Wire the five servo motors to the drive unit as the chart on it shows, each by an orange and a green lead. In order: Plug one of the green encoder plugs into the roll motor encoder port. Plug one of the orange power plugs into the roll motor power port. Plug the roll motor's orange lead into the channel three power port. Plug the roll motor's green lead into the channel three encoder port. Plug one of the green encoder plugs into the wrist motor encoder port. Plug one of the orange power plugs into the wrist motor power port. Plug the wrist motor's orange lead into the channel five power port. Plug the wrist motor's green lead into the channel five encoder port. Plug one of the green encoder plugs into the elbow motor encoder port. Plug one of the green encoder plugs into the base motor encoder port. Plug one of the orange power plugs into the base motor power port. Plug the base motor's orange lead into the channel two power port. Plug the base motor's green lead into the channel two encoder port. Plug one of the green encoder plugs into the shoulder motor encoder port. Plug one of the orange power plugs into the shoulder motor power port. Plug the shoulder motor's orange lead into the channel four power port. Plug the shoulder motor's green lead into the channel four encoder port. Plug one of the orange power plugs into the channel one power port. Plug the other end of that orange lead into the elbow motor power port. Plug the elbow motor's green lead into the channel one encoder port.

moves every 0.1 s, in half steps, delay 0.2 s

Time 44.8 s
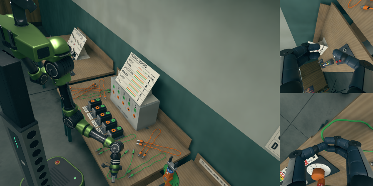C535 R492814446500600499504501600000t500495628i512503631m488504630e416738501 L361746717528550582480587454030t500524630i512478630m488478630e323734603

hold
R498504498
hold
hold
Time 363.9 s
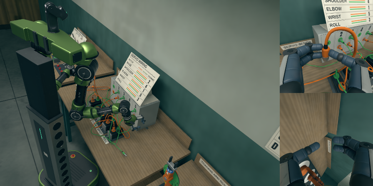C535 R533771534579557524547419536030t500476629i512522630m488523630e415751532 L425758653597517519517512402011t500512626i512484630m488485630e341752581

L505536350492514497500
L502544360492514499500t500484489i500517490
L500560394494512500500
L499574432
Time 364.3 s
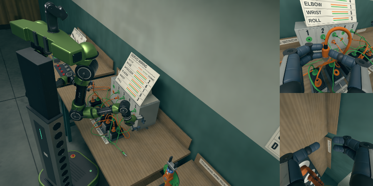C535 R533771534579557524547419536030t500476629i512522630m488523630e415751532 L427764627598517511511507401011t500512626i512484630m488485630e329747565

L500586466
L503592486
L506594496
L508592501500502502500
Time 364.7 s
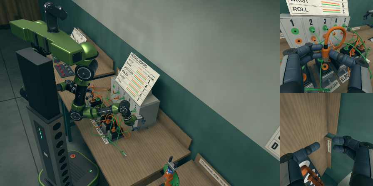C535 R533771534579557524547419536030t500476629i512522630m488523630e415751532 L427777615598517507507505400011t500512626i512484630m488485630e320743562

L516590501
L528582502
L544564501
L552542502
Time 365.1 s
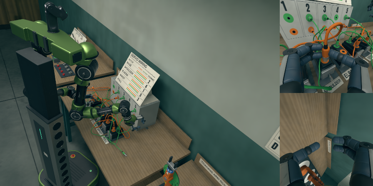C535 R533771534579557524547419536030t500476629i512522630m488523630e415751532 L429793615598517506506504400011t500512626i512484630m488485630e323746568

L540522501
hold
hold
L500498500
